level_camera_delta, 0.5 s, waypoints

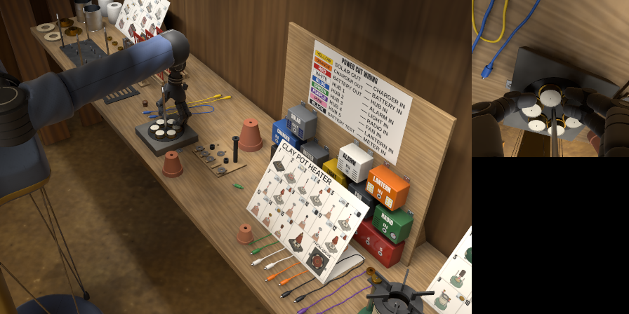R -258 1382 1944, -12 98 -16, 79 0 -61, 44, tips 0 -34 159, 15 32 161, -15 32 159. Base. Camera 1439, 1 63 78, 100 -1 0

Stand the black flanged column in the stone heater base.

R500466500500500500499t500499500i500499499m500500501 B500500500
